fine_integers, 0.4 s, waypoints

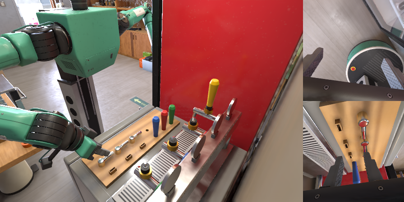R 445 -383 979, 14 56 -82, -97 24 0, 38. L 245 481 832, 1 -1 -100, 48 -88 1, 110. Base. Camera 780 -649 1431, -39 74 -55, 88 47 -1
44472,-38324,97901,-16105,20610,5074,3760,24487,48051,83245,30347,7783,86,11000,0,0,0

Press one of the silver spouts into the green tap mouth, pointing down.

41203,-37765,91587,-15444,19797,5905,3760,24494,48068,83234,30340,7780,91,11000,9,-7,-2
